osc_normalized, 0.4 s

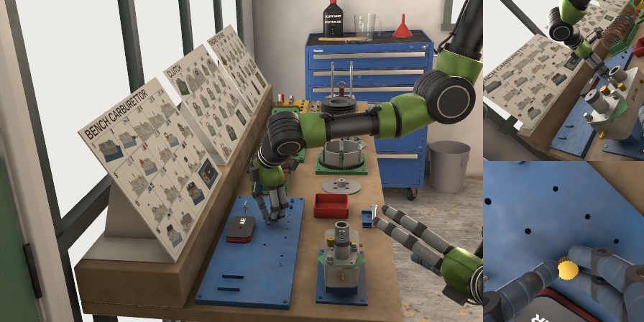R 581 -243 22, 0 -1 -100, -56 83 -1, 7, tips 0 -12 145, 12 13 147, -12 12 147. L 380 136 163, 56 -83 6, -51 -40 -76, 126, tips 0 75 145, 12 -74 147, -12 -74 147. Base. Camera 622 869 608, 1 -93 -37, -100 1 -6

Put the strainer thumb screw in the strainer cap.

[0.000, 0.003, 0.100, 0.000, 0.000, 0.000, 1.00, 0.000, -0.006, 0.004, 0.000, 0.000, 0.000, 0.000, -0.015, -0.007, 0.000, 0.000, 0.000, 0.000, 0.000, 0.000, -1.00, 0.000, 0.000, 0.000, 0.000, 0.000, 0.000, 0.000, 0.000, 0.000, 0.000, 0.000, 0.000]
